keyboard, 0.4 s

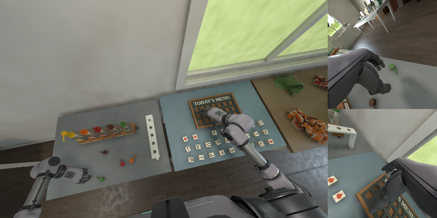R 285 697 197, 0 100 0, -60 0 80, 96, tips 15 -12 123, 26 105 124, 5 106 125, -16 106 122, -40 102 103. L -516 821 -138, 0 100 0, -89 0 46, 50, tips 15 -14 124, 23 -80 125, 5 -79 125, -11 -40 66, -27 -38 59. Base. Camera 1710, 0 93 36, 100 0 0

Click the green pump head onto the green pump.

L> d53 f61 s41 e19
